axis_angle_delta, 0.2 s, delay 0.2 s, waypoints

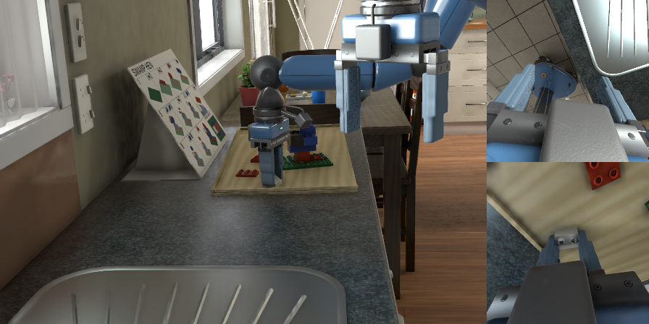R 512 -435 928, 0 0 -100, -80 -61 0, 30. L 687 222 1175, 0 0 -100, 41 -91 0, 94. Base. Camera 1141 839 1342, -39 -88 -26, -91 42 -6

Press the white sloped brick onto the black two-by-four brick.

right position: 0.0 0.0 0.3; rotation: -0.45 -0.85 0.26 0.1; gripper: 0.0
left position: 0.0 0.0 0.0
base: 0.0 0.0 0.0
